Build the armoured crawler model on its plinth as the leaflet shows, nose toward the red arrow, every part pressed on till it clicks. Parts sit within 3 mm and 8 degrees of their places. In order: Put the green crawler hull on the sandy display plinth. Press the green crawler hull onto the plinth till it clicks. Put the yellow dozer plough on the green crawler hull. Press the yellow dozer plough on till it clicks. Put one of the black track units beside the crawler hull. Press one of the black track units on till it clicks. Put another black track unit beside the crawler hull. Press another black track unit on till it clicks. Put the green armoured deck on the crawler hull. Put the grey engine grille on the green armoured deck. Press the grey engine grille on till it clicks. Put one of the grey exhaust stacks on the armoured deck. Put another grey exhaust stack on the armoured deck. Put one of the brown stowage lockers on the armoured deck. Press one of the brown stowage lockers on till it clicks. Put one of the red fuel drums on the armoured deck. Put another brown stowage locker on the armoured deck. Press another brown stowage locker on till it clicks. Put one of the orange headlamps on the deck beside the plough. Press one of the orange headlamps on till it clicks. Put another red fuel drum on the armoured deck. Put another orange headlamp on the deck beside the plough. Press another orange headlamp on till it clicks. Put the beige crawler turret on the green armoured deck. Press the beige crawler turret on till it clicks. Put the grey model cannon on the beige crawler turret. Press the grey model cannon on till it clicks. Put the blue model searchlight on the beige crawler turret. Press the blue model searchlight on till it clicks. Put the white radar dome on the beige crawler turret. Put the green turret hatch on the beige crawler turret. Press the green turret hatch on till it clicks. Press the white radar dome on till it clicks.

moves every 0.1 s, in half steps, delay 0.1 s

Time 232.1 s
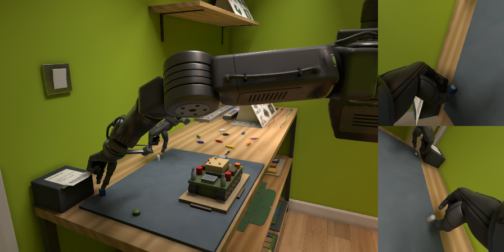C516 R467593486492600497405491469017t512519605i513560606m505536562r491534556l482533550e561521495 L433592422472594479562501422016t513481604i513441605m506463563r492466556l483467551e500516360

hold
L502498499
hold
L504496499
L504486499
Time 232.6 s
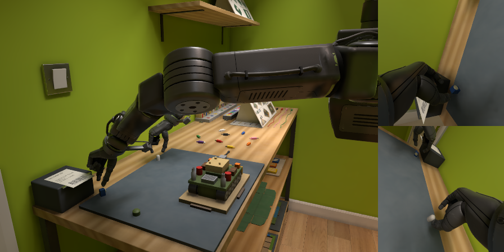C516 R467593486492600497405491469017t512519605i513560606m505536562r491534556l482533550e561521495 L433591422472594479562500422016t513481604i513441605m506463563r492466556l482467550e500515360

L503476497
L503468497499500498500
L503466497
L503474497
L504484499
